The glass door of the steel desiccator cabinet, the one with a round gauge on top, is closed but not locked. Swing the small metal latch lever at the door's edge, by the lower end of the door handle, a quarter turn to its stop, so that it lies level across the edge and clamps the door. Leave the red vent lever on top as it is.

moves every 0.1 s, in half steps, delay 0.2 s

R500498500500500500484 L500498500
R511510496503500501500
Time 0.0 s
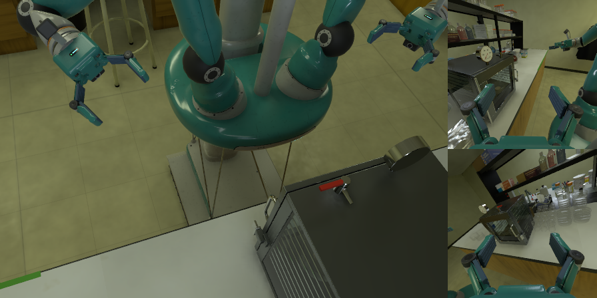C557 R465619349573514432433536435096e481585421 L591619392427508432432505573096e602589491

R530528488506500504468
R547548483509500507500
R558562479512500508460
R566568476514500507469
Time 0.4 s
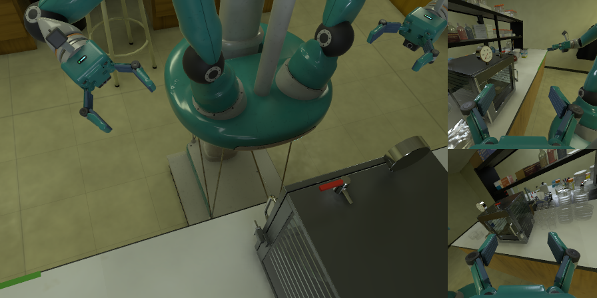C557 R470625347572518433432537437079e482584423 L592619392427508432432505573096e602589491

R566570477515500509466
R567570479513500512500
R566570477513500510480
R566570477515500509500
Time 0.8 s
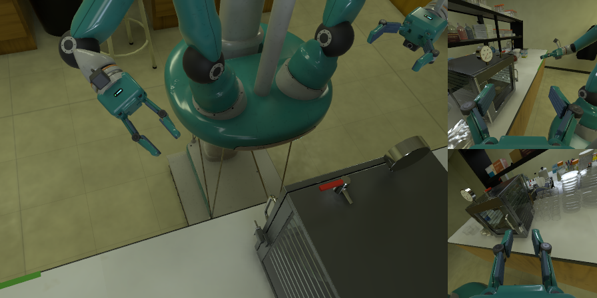C557 R485641341571529436430538440032e480585427 L592619392427508432432505573096e602589491

R566570476515500509474
R565568474515500509500
R564568472515500509500
R560566472513500510500
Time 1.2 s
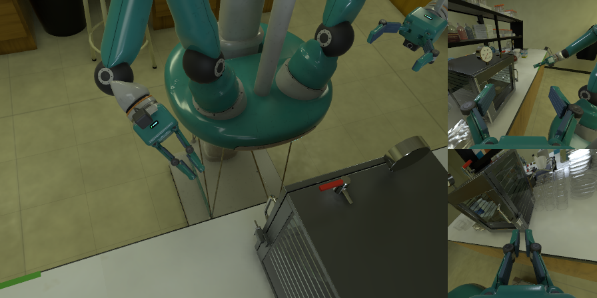C557 R499656336569540440428540444000e474586424 L592619392427508432432505573096e602589491

R554560474512500508500
R546550475511500506500
R536540477509500507500
R521524483
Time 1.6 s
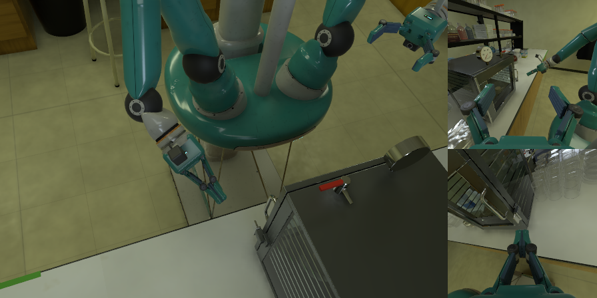C557 R511669330567549444426541447000e470589412 L592619392427508432432505573096e602589491

R508508493
R502500499
hold
hold
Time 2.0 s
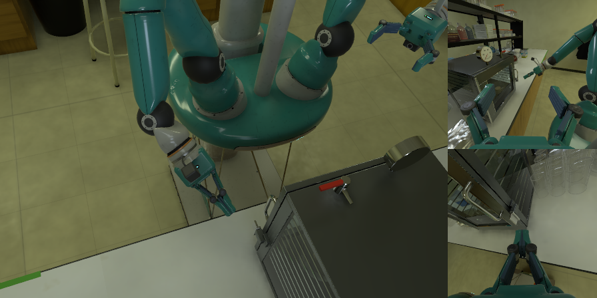C557 R514673327566551445425540448000e469590408 L591619392427508432432505573096e602589491

R508506493
R521518478
R531524470503500501500
R533524474
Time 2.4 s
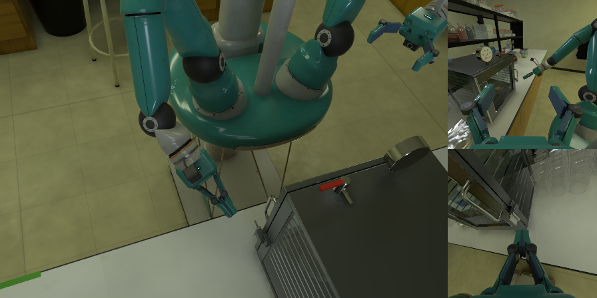C557 R516675325566551445425540448000e469591404 L591619392427508432432505573096e602589491

R527516482500500500500
R523510493
R522506500
R524502505
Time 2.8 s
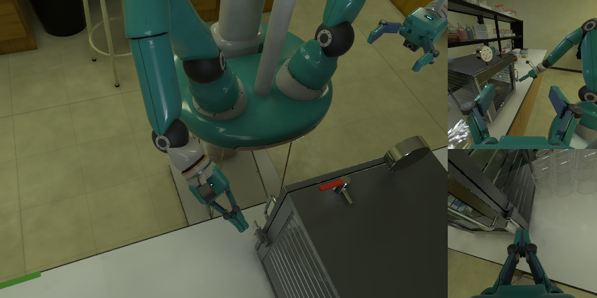C557 R523679321566552446425540448000e470593396 L592619392427508432432505573096e602589491

R523498508
R523494510
R518490508
R516486507
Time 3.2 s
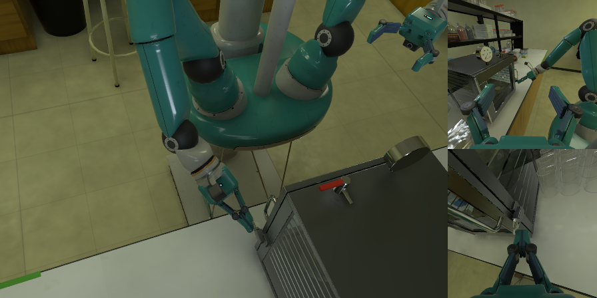C557 R527679322566552445425540448000e471593396 L591619391427508432432505573096e602589491

R510486504
R505484502
hold
hold
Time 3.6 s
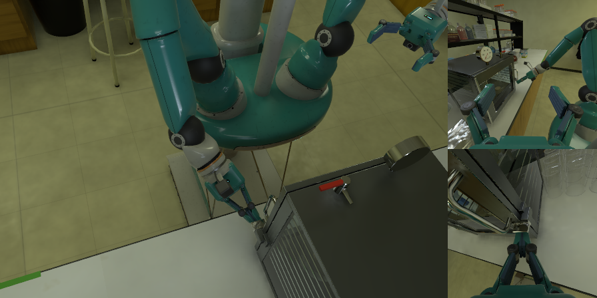C557 R529677323566552446425540448000e472592397 L591619391427508432432505573096e602589491

hold
R493496503
R484498509499500498520
R463484519
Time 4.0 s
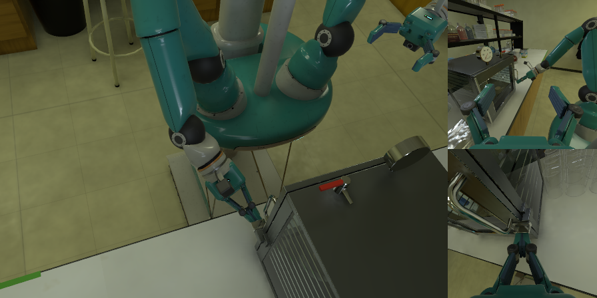C557 R529677323566552446425540448000e472592398 L592619391427508432432505573096e602589491

R444470531500500500540
R430460539500500500538
R426458541500500500540
R432462534
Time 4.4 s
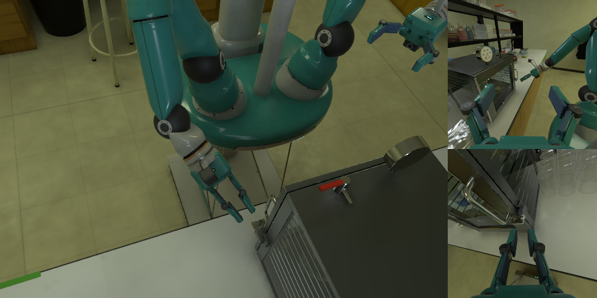C557 R518672329566551445425540448034e470589409 L591619392427508432432505573096e602589491

R445470524
R471484514
hold
hold
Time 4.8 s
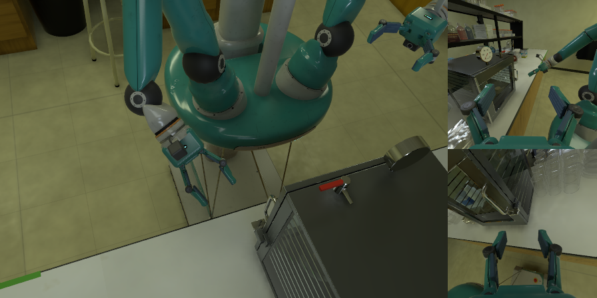C557 R507666335566551445425540448060e471587420 L591619392427508432432505573096e602589491

hold
R498498501
hold
hold
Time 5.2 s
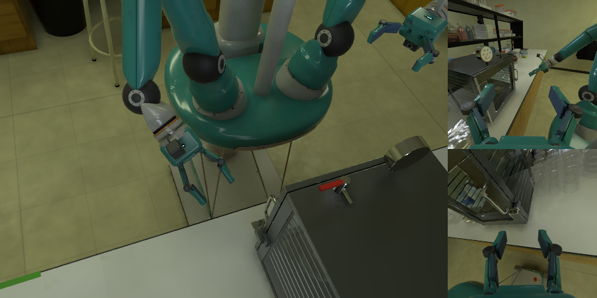C557 R507666335566552445425540448060e471587420 L592619392427508432432505573096e602589491

hold
hold
hold
hold
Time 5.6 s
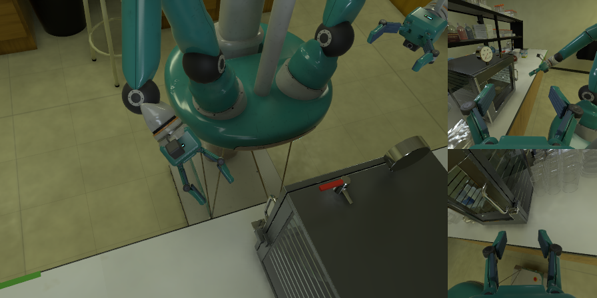C557 R507666335566552445425540448060e471587420 L591619392427508432432505573096e602589491

hold
hold
hold
hold
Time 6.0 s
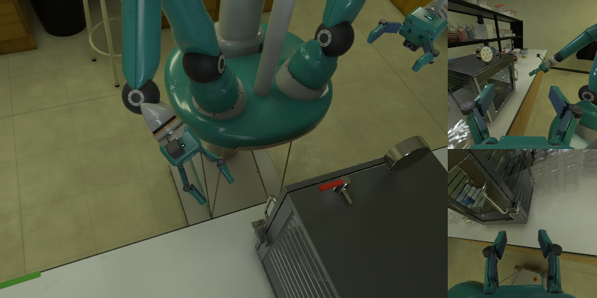C557 R507666335566552445425540448060e471587420 L591619392427508432432505573096e602589491

hold
hold
hold
hold
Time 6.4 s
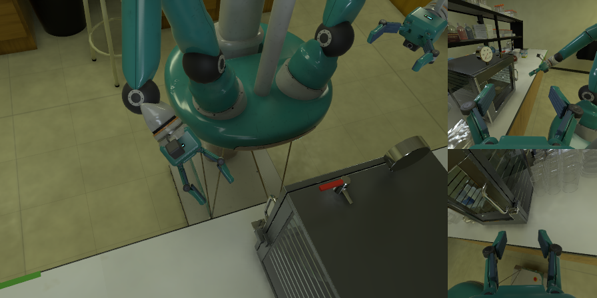C557 R507666335566552445425540448060e471587420 L591619392427508432432505573096e602589491

done
